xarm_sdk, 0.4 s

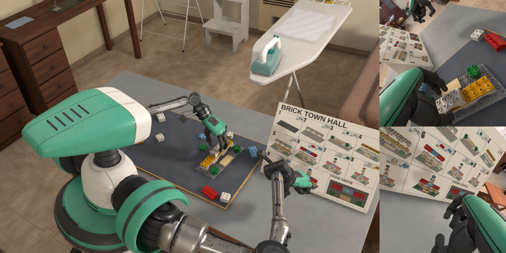R 558 -290 102, 0 0 -100, 98 -21 0, 19, tips 17 23 106, 17 70 108, 6 43 74, -10 40 66, -21 39 60. L 552 101 80, 1 -2 -100, -18 98 -2, 40, tips 15 -20 124, 24 -74 125, 6 -75 125, -10 -42 58, -22 -41 52. Base. Camera -217 -744 1148, 46 61 -64, 75 -65 -8
right.set_servo_cartesian([558.4, -289.7, 101.7, 179.8, -0.2, 77.6])
right.set_gripper_position(164)
right.move_thumb(17.1, 23.3, 106.3)
right.move_index(16.8, 70.2, 108.1)
right.move_middle(6.3, 43.5, 74.1)
right.move_ring(-9.5, 40.4, 66.5)
right.move_little(-21.4, 39.2, 60.0)
left.set_servo_cartesian([552.4, 100.7, 79.7, -179.0, 0.5, -169.5])
left.set_gripper_position(352)
left.move_thumb(14.7, -19.8, 124.1)
left.move_index(23.5, -74.1, 125.3)
left.move_middle(5.9, -75.1, 124.9)
left.move_ring(-9.8, -41.9, 57.6)
left.move_little(-22.1, -40.9, 52.1)
base.move(0.0, 0.0, 0.0)

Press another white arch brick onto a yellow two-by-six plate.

right.set_servo_cartesian([558.0, -289.5, 101.8, 179.8, -0.1, 77.6])
right.set_gripper_position(166)
right.move_thumb(17.6, 22.8, 106.7)
right.move_index(16.9, 70.9, 108.1)
right.move_middle(6.2, 43.4, 74.8)
right.move_ring(-9.5, 40.4, 66.6)
right.move_little(-21.3, 39.2, 60.0)
left.set_servo_cartesian([551.0, 183.6, 102.6, -179.4, 0.2, -157.1])
left.set_gripper_position(389)
left.move_thumb(15.3, -17.7, 124.0)
left.move_index(23.5, -76.6, 125.2)
left.move_middle(5.9, -76.1, 124.9)
left.move_ring(-9.8, -41.1, 62.9)
left.move_little(-21.1, -39.5, 56.5)
